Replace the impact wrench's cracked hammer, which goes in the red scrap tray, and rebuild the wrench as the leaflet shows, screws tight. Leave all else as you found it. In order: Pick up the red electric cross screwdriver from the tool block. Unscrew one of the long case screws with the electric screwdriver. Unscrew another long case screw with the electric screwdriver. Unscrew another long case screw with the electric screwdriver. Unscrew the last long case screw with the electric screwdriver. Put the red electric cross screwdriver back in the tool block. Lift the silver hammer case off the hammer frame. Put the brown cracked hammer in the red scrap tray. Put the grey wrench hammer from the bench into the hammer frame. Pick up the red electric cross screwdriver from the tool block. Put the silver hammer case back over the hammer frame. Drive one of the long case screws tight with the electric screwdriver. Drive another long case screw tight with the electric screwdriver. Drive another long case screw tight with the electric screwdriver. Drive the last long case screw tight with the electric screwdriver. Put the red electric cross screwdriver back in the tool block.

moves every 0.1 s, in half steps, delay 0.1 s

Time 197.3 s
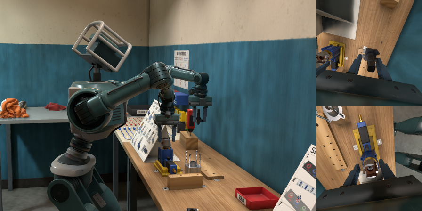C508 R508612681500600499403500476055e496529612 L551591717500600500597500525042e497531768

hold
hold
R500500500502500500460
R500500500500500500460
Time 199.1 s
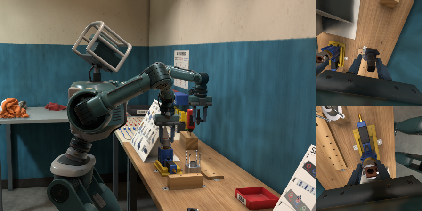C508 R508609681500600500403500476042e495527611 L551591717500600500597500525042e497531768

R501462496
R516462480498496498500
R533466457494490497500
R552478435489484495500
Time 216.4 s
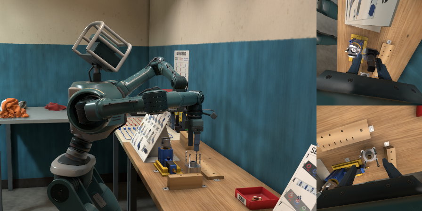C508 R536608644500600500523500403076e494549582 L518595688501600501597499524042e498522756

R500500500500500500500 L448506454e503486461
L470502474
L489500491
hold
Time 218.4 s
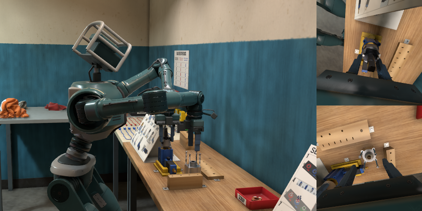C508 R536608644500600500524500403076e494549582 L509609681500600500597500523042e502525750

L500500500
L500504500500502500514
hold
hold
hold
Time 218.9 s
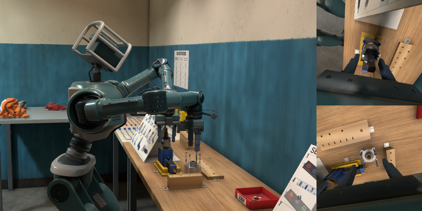C508 R536608644500600500524500403076e494549582 L509609681500600500597500522056e502525749

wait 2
L500468500
L500434500e480472515
L502416500e474466515
L502418504500500500510e474470515
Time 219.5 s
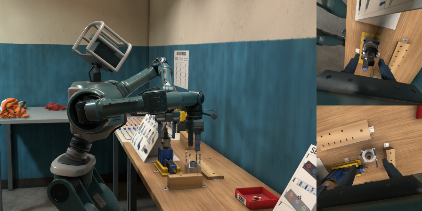C508 R536608644500600500524500403076e494549582 L509598681501600500597499522056e498521752

L508422519e474478530
L515426538e473486544
L526432561e471494560
R500500502 L533436581500502502500e466502569
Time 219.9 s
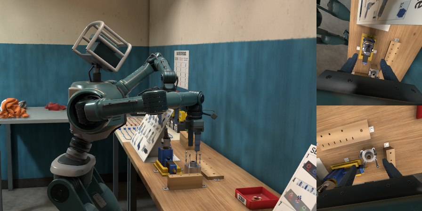C508 R536608644500600500524500403076e494549582 L511584687501600500598500522066e492518760

L536442592e465508573
L539450596502502500500e467514571
L541464600502502500500e468520567
L542478604502502500500e470528564
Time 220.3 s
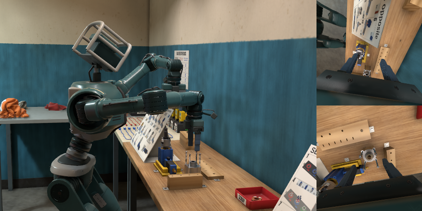C508 R536608644500600500524500403076e494549582 L519572709500600500598500520066e485521775

L542492608500502500500e471534560
L542500608e473536556
L542506608502502500500e474536550
L542510608e477534541
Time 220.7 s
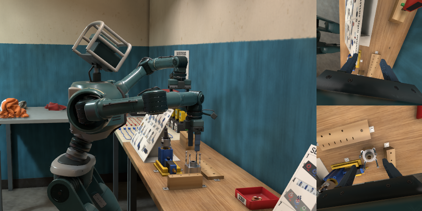C508 R536608644500600500524500403076e494549582 L526571728500600499598500519066e479528787

L544512607502502500500e478532535
L544510607e482530531
L542510608502502500500e485528524
L542510608502504500500e488524520
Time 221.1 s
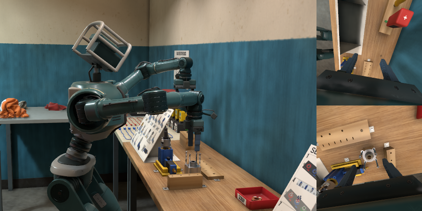C508 R536608644500600500524500403076e494549582 L535573754500600499598500518066e475535794

L544508607e492520513
L542508606e497514508
L538508594502502500500e504510501
L532506577e506506499
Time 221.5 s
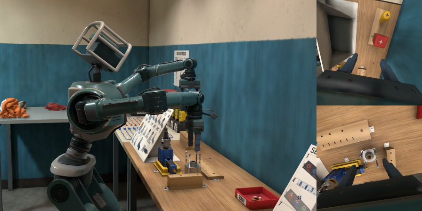C508 R536608644500600500524500403076e494549582 L542575774499600499599501516066e474538796

L520504544e504502498
hold
hold
hold
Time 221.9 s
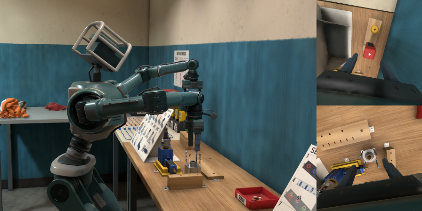C508 R536608644500600500524500403076e494549582 L546576782499600500599501515066e475538796

hold
hold
R500524500 L502528500500502500500
R500550500 L502556498500504500500
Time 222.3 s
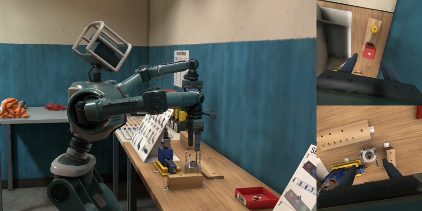C508 R536609644500600500524500403076e494550582 L546577781500600500599500515066e475539796

R500570500 L502580500
R500570500 L500588498
R500566500e504524503 L498590500e494528513
R500560500 L500582500e495522509
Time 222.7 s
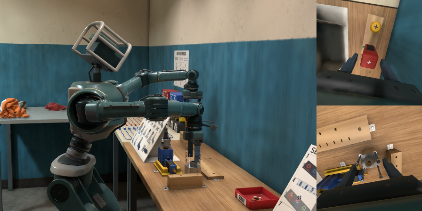C508 R536624644500600500524500403076e495556582 L546595781500600500599500514066e474545799

R500548500 L500566500e497518506
R500534498 L500548500e499514504
R500516500 L500524500e498506502
R500506500 L500508500
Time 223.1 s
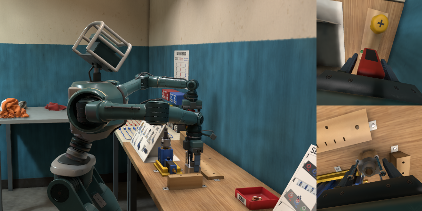C508 R536631644500600500524500403076e496559582 L546605781500600500599500514066e474548799

hold
R500500500500500500460 L500500500500500500460
R500500500500500500460 L500500500498500500460
R500500500500500500460 L500500500498500500460
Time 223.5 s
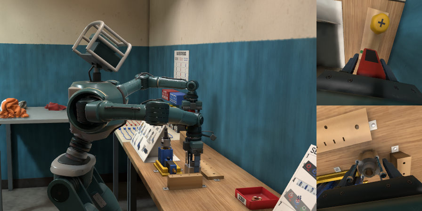C508 R536631644500600500524500403067e496559583 L546606781500600500599500514052e474548799

R500500500500500500460 L500500500500500500460
R500500500500500500460 L500500500500500498460
R500500500500500500490 L500500500500500498490
R500500500500500500490 L500500500500500500490
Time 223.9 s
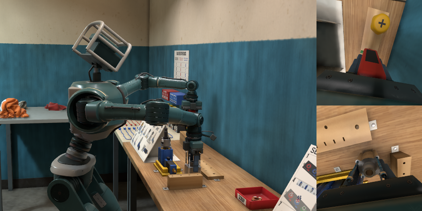C508 R536631644500600500524500403056e496559583 L546606781500600499599500514042e474548800

R500500500500500500490 L502500500502500500490
hold
hold
hold
hold
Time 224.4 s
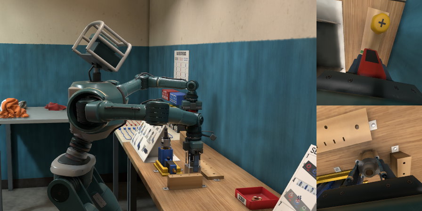C508 R536631644500600500524500403056e496559583 L546606781500600500599500514042e474548799

R500468500 L500470500
R500438500 L500440500
R500420500 L500412500
R498422500 L500406500e501468490
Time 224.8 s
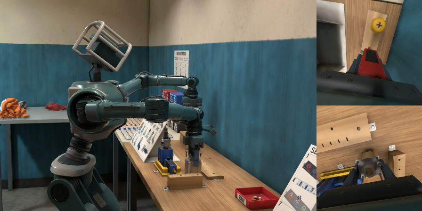C508 R536621644500600500524500403056e495555582 L546596781500600500599500514042e474546799

R496418502 L502408500e504464485
R493414507 L502422500e504468485
R490404513 L500454498e503484492
R488396520
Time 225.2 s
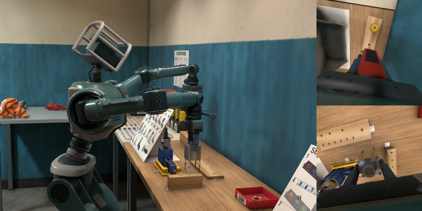C508 R535604646500600500524500403056e494547582 L546580781500600500599500514042e474540797

R487392522
R484392520
R484392520e491446523
R483392522e489446528
